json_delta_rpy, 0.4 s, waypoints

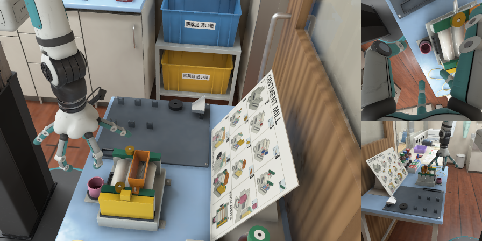R 349 -276 158, 0 -1 -100, 24 -97 1, 98, tips 0 -62 147, 113 -36 129, 32 45 147, -32 44 147, -113 -37 129. Base. Camera 617 -831 776, -4 75 -66, 100 8 4

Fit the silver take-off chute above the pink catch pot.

{"arm": {"position": {"x": -0.2, "y": -0.6, "z": -0.2}, "rotation": {"roll": 0.6, "pitch": -0.3, "yaw": 17.5}, "grip": 0.42, "thumb": {"thumb_x": 0.0, "thumb_y": 14.3, "thumb_z": -0.1}, "index": {"index_x": 0.2, "index_y": 0.0, "index_z": 0.3}, "middle": {"middle_x": -11.0, "middle_y": -15.0, "middle_z": -8.7}, "ring": {"ring_x": 11.0, "ring_y": -15.5, "ring_z": -9.7}, "little": {"little_x": 0.4, "little_y": 0.2, "little_z": 0.5}}}
